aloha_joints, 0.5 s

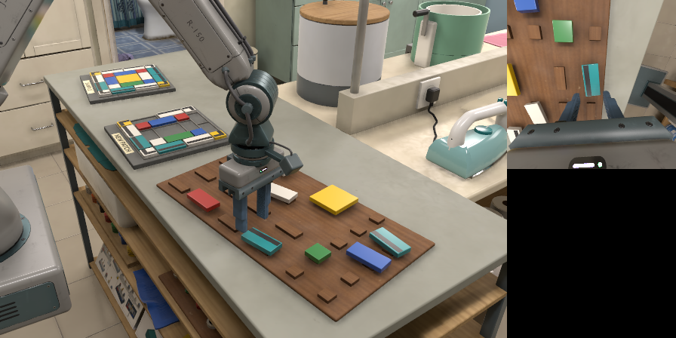R joints -7 33 -28 117 26 36 32, 484 -122 57, -1 0 -100, -95 -32 0, 43. Torso joints 533. Base. Camera 158 -732 561, 41 76 -51, 88 -48 0
[-0.115, 0.572, -0.485, 2.050, 0.448, 0.629, 0.566, 0.40, 0.533, 0.000, 0.000, 0.000]

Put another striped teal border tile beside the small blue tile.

[-0.083, 0.584, -0.480, 2.031, 0.449, 0.634, 0.536, 0.40, 0.533, 0.000, 0.000, 0.000]
